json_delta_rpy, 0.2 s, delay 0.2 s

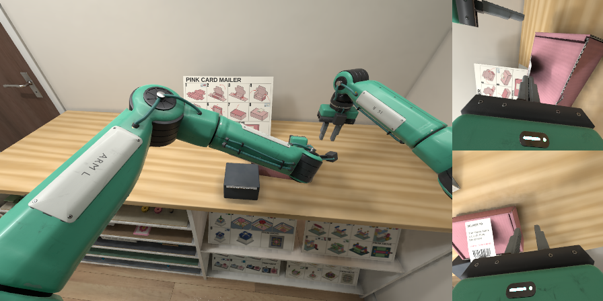R 739 -342 140, -2 0 -100, -13 -99 0, 30. L 683 -197 128, 90 -12 -43, -42 5 -90, 0. Base. Camera 142 3 555, 76 5 -64, 7 -100 0

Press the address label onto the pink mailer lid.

{"right": {"position": {"x": 2.5, "y": 44.4, "z": -8.6}, "rotation": {"roll": 0.1, "pitch": 0.0, "yaw": 0.2}}, "left": {"position": {"x": -6.2, "y": 0.4, "z": -12.3}}}
